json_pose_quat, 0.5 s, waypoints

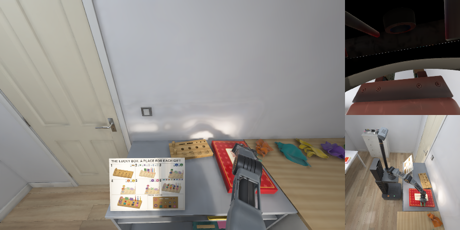R 588 -457 78, -1 -87 -50, 100 -1 0, 40. Base. Camera 30 167 808, 85 1 -53, 1 -100 0
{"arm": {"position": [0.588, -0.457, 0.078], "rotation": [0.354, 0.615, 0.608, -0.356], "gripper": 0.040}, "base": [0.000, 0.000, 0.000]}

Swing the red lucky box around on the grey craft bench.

{"arm": {"position": [0.422, -0.398, 0.077], "rotation": [0.231, 0.768, 0.402, -0.443], "gripper": 0.030}}
